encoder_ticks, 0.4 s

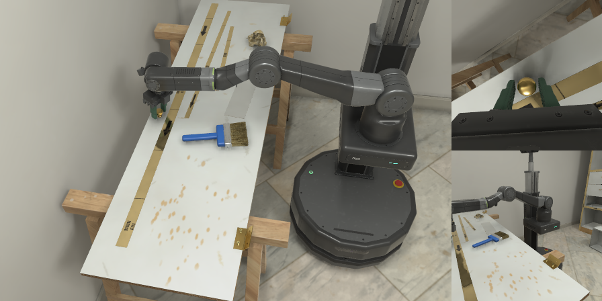R joints 81 82 7 -1 83 -145, 120 -814 761, 1 -14 -99, -90 43 -7, 40. Torso joints 338. Camera 1179 -291 1876, -62 -16 -76, -20 98 -4
2969,2982,2125,2040,2992,394,40,338

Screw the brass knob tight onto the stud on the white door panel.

2970,2984,2122,2041,2993,144,0,338
